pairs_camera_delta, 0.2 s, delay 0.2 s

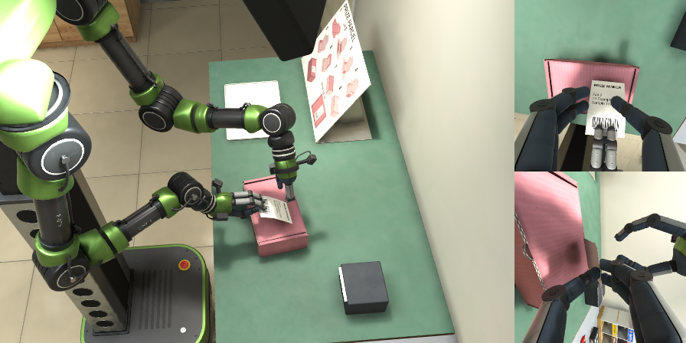R 8 96 1515, 94 2 33, 27 -64 -72, 0, tips 0 -7 144, 12 5 146, -12 5 146. L 81 54 1511, 6 58 81, 21 79 -58, 30, tips 0 24 145, 12 -23 147, -12 -23 147. Base. Camera 1434, -3 -59 -80

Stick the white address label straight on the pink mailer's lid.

R: position x=-6 y=-11 z=+11 rotation rx=+0.2 ry=-0.5 rz=-1.1 thumb thumb_x=+0 thumb_y=+7 thumb_z=-3 index index_x=+0 index_y=-8 index_z=-4 middle middle_x=+0 middle_y=-8 middle_z=-4 | L: position x=+0 y=+0 z=+0 grip=+1 thumb thumb_x=+0 thumb_y=+0 thumb_z=+0 index index_x=+0 index_y=+0 index_z=+0 middle middle_x=+0 middle_y=+0 middle_z=+0 | base forward=+0 left=+0 turn_left=+0.0
